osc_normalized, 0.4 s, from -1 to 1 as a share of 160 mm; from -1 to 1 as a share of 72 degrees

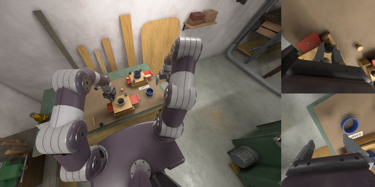R 404 -390 998, 1 0 -100, 23 97 0, 94. L 447 45 939, 0 0 -100, 75 -66 0, 26. Base. Camera 7 -28 1615, 50 -20 -84, -37 -93 0

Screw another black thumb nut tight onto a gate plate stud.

[0.000, 0.000, 0.000, 0.000, 0.000, 0.000, -1.00, 0.001, -0.003, -0.001, 0.007, 0.001, -0.602, 1.00, 0.000, 0.000, 0.000]
